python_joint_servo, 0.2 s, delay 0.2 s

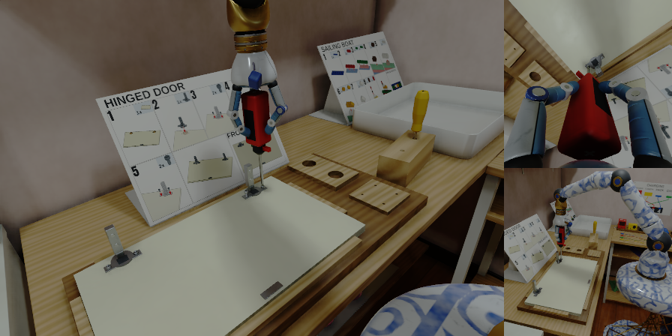R joints 13 36 0 78 0 65 -34, 585 -118 193, 0 0 -100, 93 37 0, 40, tips 0 -24 145, 21 15 145, -30 19 146. Torso joints 516. Base. Camera 136 256 416, 69 -54 -48, -65 -76 -9
arm.servo_j([0.221, 0.634, 0.001, 1.367, -0.005, 1.138, -0.592])
arm.gripper.move(0.040)
arm.move_thumb(0.000, -0.024, 0.145)
arm.move_index(0.021, 0.015, 0.145)
arm.move_middle(-0.030, 0.019, 0.146)
torso.move(0.516)
base.move(0.000, 0.000, 0.000)

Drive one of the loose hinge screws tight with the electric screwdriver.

arm.servo_j([0.220, 0.646, 0.001, 1.367, -0.005, 1.132, -0.590])
arm.gripper.move(0.025)
arm.move_thumb(0.000, 0.000, 0.133)
arm.move_index(-0.014, -0.001, 0.123)
arm.move_middle(0.009, -0.002, 0.123)
